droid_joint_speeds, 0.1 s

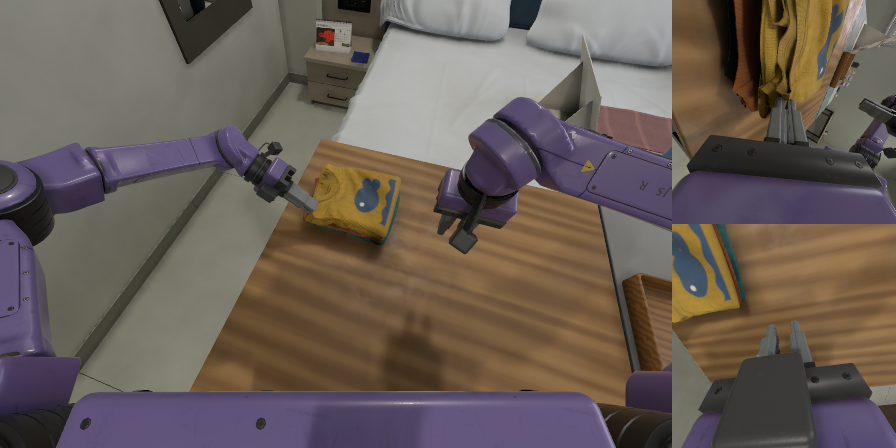R joints 97 64 98 134 53 122 -133, 380 -199 191, 13 -4 -99, -32 -95 0, 20. L joints 97 37 59 82 145 68 -29, 510 58 80, -27 -78 -57, -19 -54 82, 3. Torso joints 686. Base. Head 0 57. Camera 120 0 608, 54 0 -84, 0 -100 0

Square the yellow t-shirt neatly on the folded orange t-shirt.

[0.00, 0.00, 0.00, 0.00, 0.00, 0.00, 0.00, 0.79, 0.01, 0.01, 0.00, -0.06, -0.02, 0.10, -0.05, 0.94, 0.000, 0.000, 0.000, 0.00, 0.00, 0.00]
